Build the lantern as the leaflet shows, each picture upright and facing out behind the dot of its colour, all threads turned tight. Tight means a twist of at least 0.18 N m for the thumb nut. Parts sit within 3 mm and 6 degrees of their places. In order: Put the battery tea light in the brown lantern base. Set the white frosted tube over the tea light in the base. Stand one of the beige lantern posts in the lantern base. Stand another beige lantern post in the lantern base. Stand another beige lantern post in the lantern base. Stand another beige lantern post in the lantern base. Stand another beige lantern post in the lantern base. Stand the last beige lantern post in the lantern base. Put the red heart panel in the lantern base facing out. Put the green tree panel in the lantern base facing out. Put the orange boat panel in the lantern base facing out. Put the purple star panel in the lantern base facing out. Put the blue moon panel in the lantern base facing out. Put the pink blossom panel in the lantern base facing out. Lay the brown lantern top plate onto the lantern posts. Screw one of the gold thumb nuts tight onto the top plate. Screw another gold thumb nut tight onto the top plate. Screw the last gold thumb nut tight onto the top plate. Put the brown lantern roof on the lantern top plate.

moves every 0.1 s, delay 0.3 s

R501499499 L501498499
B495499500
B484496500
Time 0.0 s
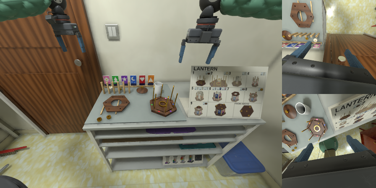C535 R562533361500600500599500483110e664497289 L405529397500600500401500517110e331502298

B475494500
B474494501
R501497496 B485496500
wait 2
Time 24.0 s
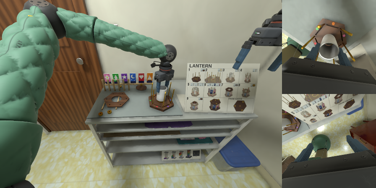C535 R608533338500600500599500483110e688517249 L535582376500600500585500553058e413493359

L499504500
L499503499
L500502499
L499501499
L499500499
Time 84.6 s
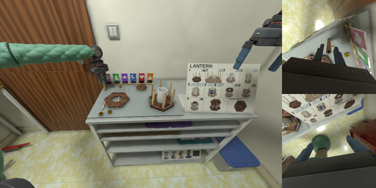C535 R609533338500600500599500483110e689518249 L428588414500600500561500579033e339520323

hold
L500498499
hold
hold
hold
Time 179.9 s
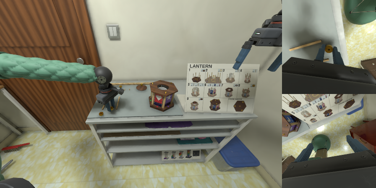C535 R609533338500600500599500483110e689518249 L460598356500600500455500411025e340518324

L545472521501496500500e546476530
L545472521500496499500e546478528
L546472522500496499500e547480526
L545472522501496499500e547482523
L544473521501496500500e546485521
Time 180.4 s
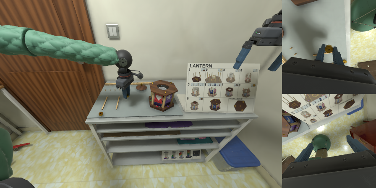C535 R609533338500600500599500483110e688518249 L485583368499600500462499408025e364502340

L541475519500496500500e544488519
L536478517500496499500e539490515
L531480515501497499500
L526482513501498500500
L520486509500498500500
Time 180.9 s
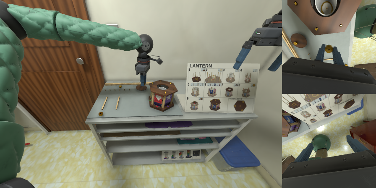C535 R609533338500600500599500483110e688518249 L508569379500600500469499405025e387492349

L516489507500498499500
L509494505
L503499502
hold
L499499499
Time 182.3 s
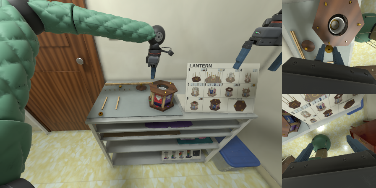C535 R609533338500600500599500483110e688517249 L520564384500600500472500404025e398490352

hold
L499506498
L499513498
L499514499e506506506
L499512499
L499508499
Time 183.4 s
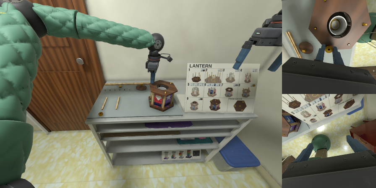C535 R609533338500600500599500483110e688518249 L520572384500600500472500404025e398492354

hold
L499500499
L499502499
hold
L498500499500504500500
L499500499500523500500
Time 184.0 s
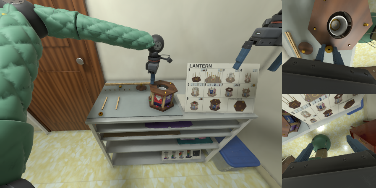C535 R609533338500600500599500483110e688518249 L520573384500600500472500404025e398493354

L499500499500544500500e501519510
L499500499500553500500
L499500499500556500500e500522510
L499500499500556500500
L499500499500556500500e500522510
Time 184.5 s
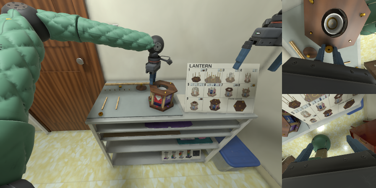C535 R608533338500600500599500483110e688518249 L520574384500600500434500425025e397499357

L499500499500555500500
L499500499500556500500e502521509
L499500499500555500500
L499500499500556500500e502520508
L500500499500556500500e503517507
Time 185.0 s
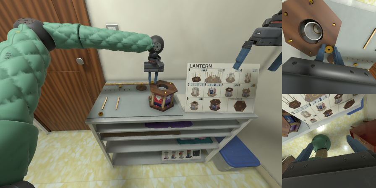C535 R609533338500600500599500483110e688518249 L519574384500600500402500520025e395508360

L500500499500556500500
L500500499500556500500e503518507
L500501499499555500500
L500501499500555500500e503516506
L500501498500555499500
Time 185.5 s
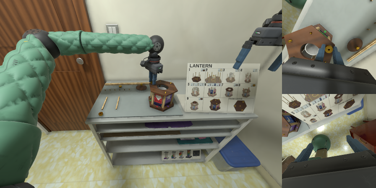C535 R609533338500600500599500483110e688517249 L519573384500600500470500595025e395516363

L499500498500556499500e504518506
L499501498499555500500
L499501498500555500500e504515505
L500501498500555500500
L499500498500555500500e505515505
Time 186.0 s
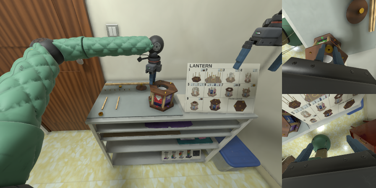C535 R609533338500600500599500483110e688518248 L519574384500600500568500574025e394524365

L499500498499555500500
L499501498499556500500e504513504
L499501498500556500500
L499501499500555500500e504514504
L499501499499553500500
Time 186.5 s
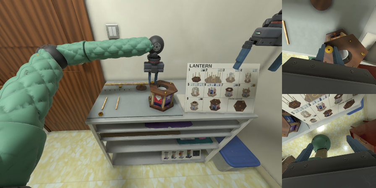C535 R609533338500600500599500483110e688518249 L519574384500600500598500479025e395530366

L499501499500532500500
L499500499500512500500
hold
hold
L499498499500500500510
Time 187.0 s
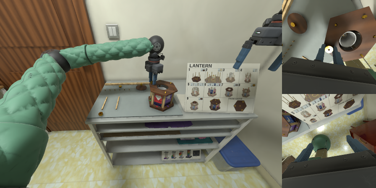C535 R609533338500600500599500483110e688517249 L519574384500600500551500414025e395534367

L499497498500496500508
L499496498500477500500e502495500
L499497499500456500500e501490499
L499498499500447500500
L499499499500447500500
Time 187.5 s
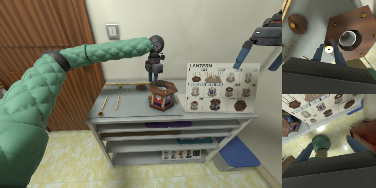C535 R609532338500600500599500483110e688517249 L519573384499600500564500423034e395532367

L499499499500445500500e501492499
L499498500500445500500
L499498499501445500500e502491499
L499499499501445500500
L499498499500445500500e501489498
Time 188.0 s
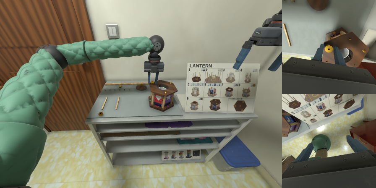C535 R609533338500600500599500483110e688517249 L519573384499600499599501514033e395527366

L499499499500446499500
L499498499500444500500e504491499
L499498499500446500500
L499499499500445500500e504488498
L499499499500445500500
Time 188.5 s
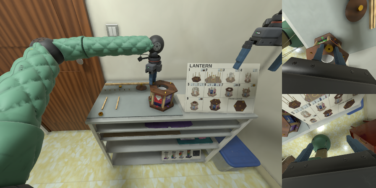C535 R609533338500600500599500483110e688517249 L519573384500600500538500593033e395520364

L499498499500446500500e504489498
L499498499500445499500
L499499500500445500500e504489498
L499498500500445500500
L499498499500446500500e505487497
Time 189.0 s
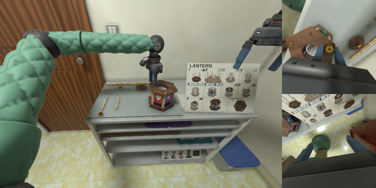C535 R609533338500600500599500483110e688517249 L519573384500600500440500580033e395513362

L499499499500445500500
L499498499500445500500e506486497
L498498499500446500500
L499498499501446500500e507485496
L499499499501446500500
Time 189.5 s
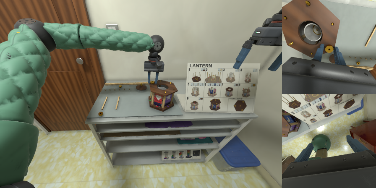C535 R609533338500600500599500483110e688518249 L520573384500600500403500477033e396504359

L499499499500445499500e508484495
L499499499500449499500
L499498499500468500500
L499499499500488500500
hold
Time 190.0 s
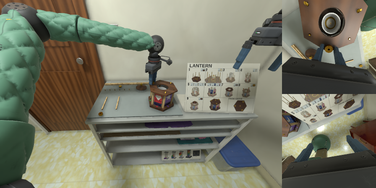C535 R609533338500600500599500483110e688517249 L519573384500600500458500409033e398494355

hold
hold
L499497499500501500495
L499497500
L499498500500500500495
L499499499500503499495
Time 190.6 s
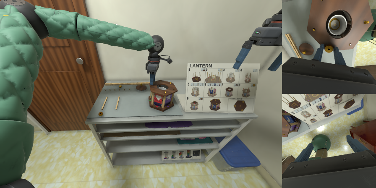C535 R609533338500600500599500483110e688517249 L519573384500600500467500406033e398493355

L499499499500523499495e501510506
L499499499500544500500
L499499499500553500495e500522511
L499500500500555500500
L499500500501554500495e501521510
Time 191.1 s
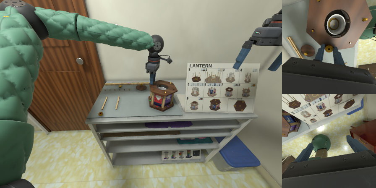C535 R608533338500600500599500483110e688517249 L519573384500600500438500422025e397497356

L499500500500555500504
L499500499500555500500e501521509
L499500499500555499500
L500500499500555499500e502520508
L500500499500554500500
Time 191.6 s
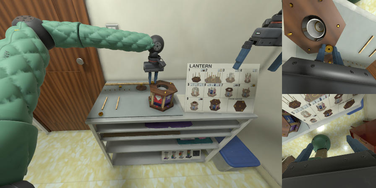C535 R609533338500600500599500483110e688518249 L519573384500600500400500504024e396507360

L500500499500554500500e503517507
L500500499500555500500
L500500499500556500500e503517507
L500500499500555499500
L500500499500554499500e503517506
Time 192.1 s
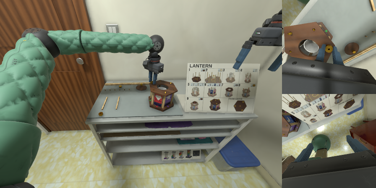C535 R609533338500600500599500483110e688518249 L519573384499600500463500593024e395515362

L500500498499554500500
L500500498500555500500e504514505
L500500498500555500500
L500501498499555500500e503515505
L500501498499555500500
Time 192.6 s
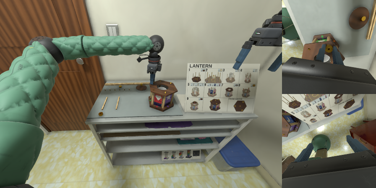C535 R609533338500600500599500483110e688518248 L519573384499600500561500579024e395522364

L500501498500555500500e503516505
L500501498500554499500
L499501498499554500500e502515504
L499501498499555500500
L499501498500555500500e504514504
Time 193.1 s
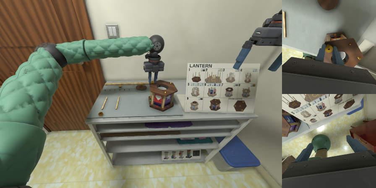C535 R609533338500600500599500483110e688518249 L519573385500600501599500488024e395529366

L499501498500552500500
L499501498500533500500
hold
hold
hold
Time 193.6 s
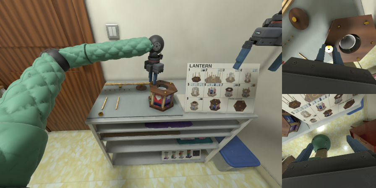C535 R609533338500600500599500483110e688518249 L519573385500600501554501416024e395534367

L499500498499500500510
L499500498499496500500
L499500498500477500500e502495500
L499499499500456500500
L499498499500446500500
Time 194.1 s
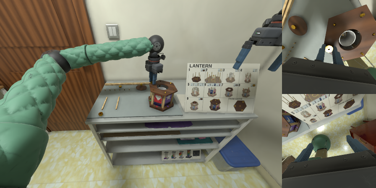C535 R609533338500600500599500483110e688517249 L520573384500600500556500417034e395534367

L499498499500445500500e502491499
L499499499500445500500
L499498499500446500500e502491499
L499499499500444500500
L499498499500445500500e502491499
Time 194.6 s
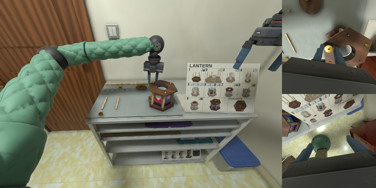C535 R609532338500600500599500483110e688517249 L520573384500600500600500492034e395528366

L498499499500446500500
L499498500500445500500e503491499
L499499499500446500500
L499498499500446500500e504490499
L499499499500445500500
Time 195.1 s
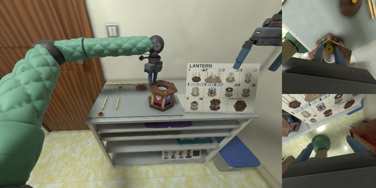C535 R609533338500600500599500483110e688517249 L519574384500600500556500583034e395522364

L499498499500445500500e504489498
L499499499500445500500
L499498499500445500500e504489498
L499498499500446500500
L499498499501446500500e505488498
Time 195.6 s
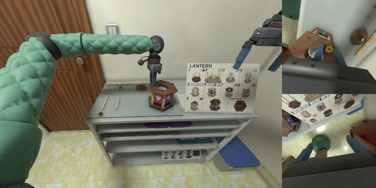C535 R609533338500600500599500483110e688517249 L519573384500600500457500590034e395515362

L499499499500445500500e505486497
L499498499500444499500
L499498500500445499500e506488497
L498499500500445500500
L499498499500445500500e508485496
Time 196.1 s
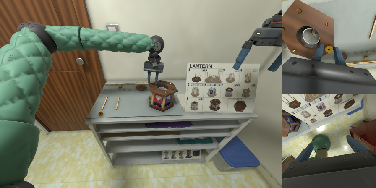C535 R609533338500600500599500483110e688518249 L520574384500600500400500510034e395507360

L499499499500445500500
L499498499500445500500e508485496
L499498499500448500500
L499498499501468500500
L499499499500489500500
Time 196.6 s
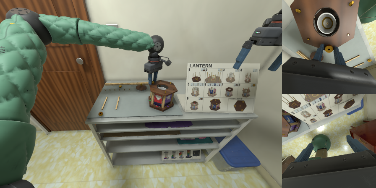C535 R609533338500600500599500483110e688518249 L519573384500600500449500414034e397497356

hold
hold
hold
hold
L499498499501500500495
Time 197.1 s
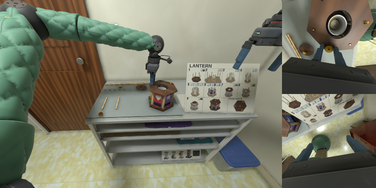C535 R608533338500600500599500483110e688517249 L520573384500600500467500406034e398495355

hold
L499499499500500499495
L499499500500503499495e504503503
L499499500500523500500e503508505
L499498499500544500495
L499499499500553500495e499523511
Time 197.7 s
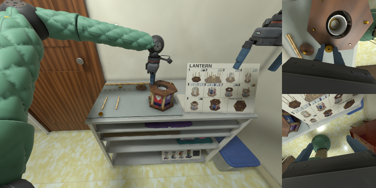C535 R609533338500600500599500483110e688517249 L519573384500600500466500406029e398495355

L499499499500555500500
L499499499500555500495e501521510
L499500499500555500504
L499500499500555500500e501521509
L499500499500555500500
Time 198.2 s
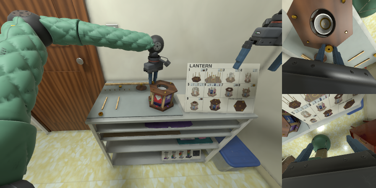C535 R609533338500600500599500483110e688517249 L520573384500600500407500464025e396504359

L500500499500555499500e502519508
L500500499500555499500
L500500499500554500500e503518507
L500500499500554500500
L500500498500555500500e503518507
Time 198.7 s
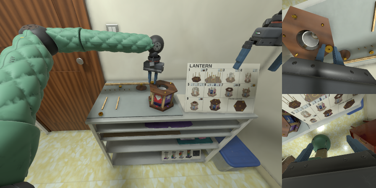C535 R609533338500600500599500483110e688518249 L519573385500600500429500570025e395513362

L500500498499556500500
L500500498499555500500e504516506
L500500498500554499500
L500500498500555499500e503515505
L500500498499554500500
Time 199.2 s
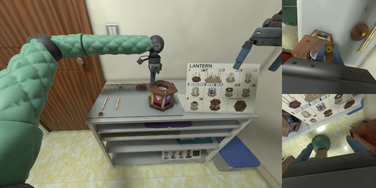C535 R609533338500600500599500483110e688518248 L519573385499600500523501597025e395520364

L499500498500555500500e504515505
L499500499500555500500
L499500500500555500500e504515505
L499500500500555500504
L499500499500554500500e504513504
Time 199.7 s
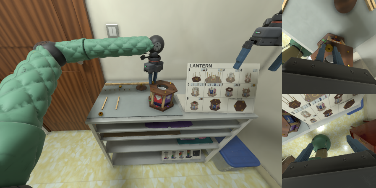C535 R609532338500600500599500483110e688517249 L519573384500600500592500539024e395527366

L500500499500554500500
L500501499500554499500e505514504
L500501499500551499500
L500501499500532500500
hold
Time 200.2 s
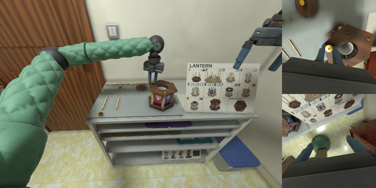C535 R609533338500600500599500483110e688517249 L519573384499600500580501440024e395532367

hold
L500500499500500499500
hold
hold
hold
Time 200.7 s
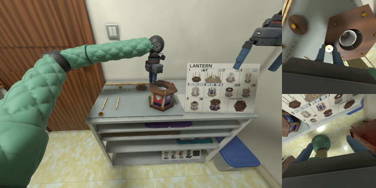C535 R609533338500600500599500483110e688518249 L519573385499600501551501414024e395534367

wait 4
L500500498500499500510
L500499498500496500500e503499501
L500499498500477499500e502496500
L500499499500456499500
L499498499500446500500e503493500
L499498499500444500500
L499499499500446500500e502491499
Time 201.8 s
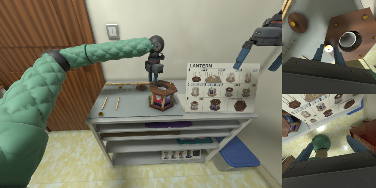C535 R609533338500600500599500483110e688517249 L519574384500600500570500428034e395532367

L498499499500446500500
L498498500500446500500e502492499
L499499499500445500500
L499498499500444500500e503491499
L499498499500444500500
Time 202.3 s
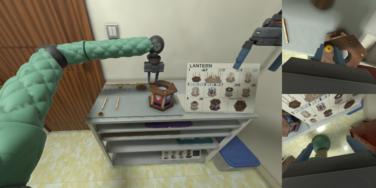C535 R609533338500600500599500483110e688517249 L519574384499600500594501533034e395526365

L499498499500446500500e503491499
L499499499500446500500
L499498499500446500500e504491499
L499499499500445500500
L499498500501445500500e504488498
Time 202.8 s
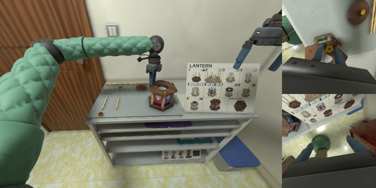C535 R609533338500600500599500483110e688517249 L519574384500600499528501596034e395520364

L499499499500446500500
L500498499500446499500e505487497
L499499499500445500500
L499498499500445500500e505486497
L499499499500446500500
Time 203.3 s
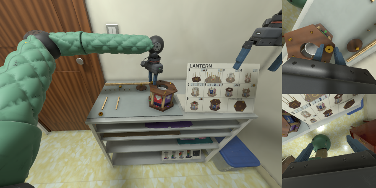C535 R609533338500600500599500483110e688518249 L519574384500600499431500573034e395512362

L499498499500446500500
L499499499500446500500e506487497
L499498500500445499500
L498498499500445500500e507484495
L498499499500446500500
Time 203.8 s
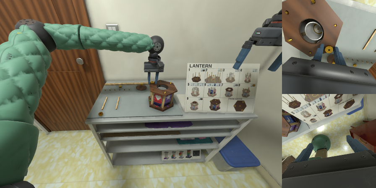C535 R609533338500600500599500483110e688517249 L519574384500600500403500478034e396504359

L499498499501450500500e509485496
L499499500501469500500
L499498499500489500500
hold
hold
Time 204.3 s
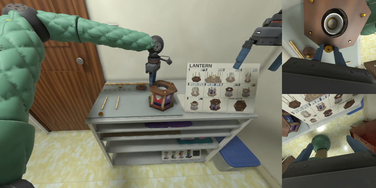C535 R609533338500600500599500483110e688517249 L519574384500600501463500407034e398494355

hold
hold
L500499500500500500495
hold
L499498500500500499495
L498498499500504499500
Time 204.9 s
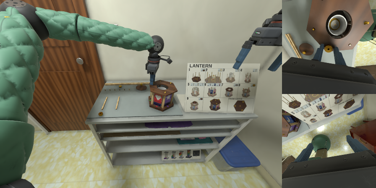C535 R609533338500600500599500483110e688517249 L520574385500600500468500405034e398495355

L498499499500523500495
L499499499500544500500e502517509
L499499500500553500495
L499499499500554500495e501521510
L499499499500554500500
